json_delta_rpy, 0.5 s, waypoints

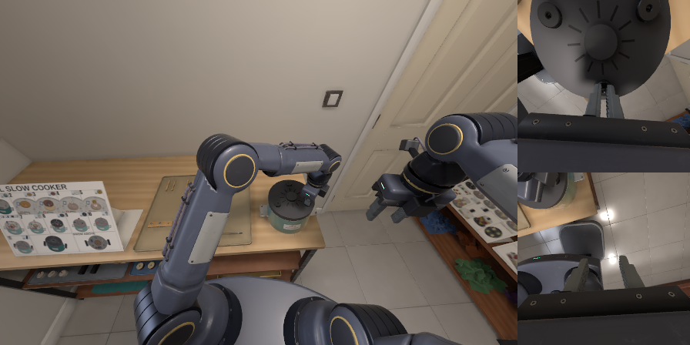R 282 -264 1222, 0 0 -100, 0 -100 0, 48. L 442 -144 1024, 1 0 -100, 86 -52 1, 8. Base. Camera 51 7 1592, 67 8 -74, 11 -99 0

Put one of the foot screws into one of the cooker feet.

{"right": {"position": {"x": -0.1, "y": -0.1, "z": 0.0}, "rotation": {"roll": -0.1, "pitch": 0.0, "yaw": 0.0}}, "left": {"position": {"x": -1.0, "y": 0.7, "z": -0.8}, "rotation": {"roll": 0.3, "pitch": 0.5, "yaw": -68.8}, "grip": 0.00}, "base": {"forward": 0.0, "left": -0.2, "turn_left": 0.0}}
